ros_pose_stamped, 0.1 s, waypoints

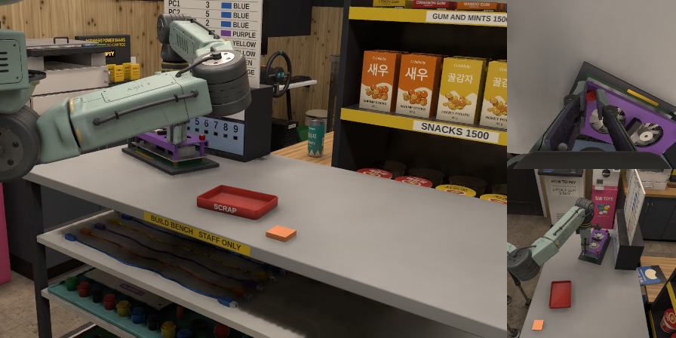R 685 156 92, 0 0 -100, -33 94 0, 13. Base. Camera -123 -876 400, 69 66 -29, 70 -72 4
pose: {position: {x: 0.6855, y: 0.1562, z: 0.0921}, orientation: {x: 0.167, y: -0.986, z: -0.001, w: 0.000}}
gripper: {position: 0.0132}
base: {forward: 0.0000, left: 0.0000, turn_left: 0.000}

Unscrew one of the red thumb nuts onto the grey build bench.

pose: {position: {x: 0.6859, y: 0.1561, z: 0.0920}, orientation: {x: 0.408, y: -0.913, z: -0.001, w: 0.001}}
gripper: {position: 0.0076}
base: {forward: -0.0005, left: -0.0004, turn_left: 0.000}
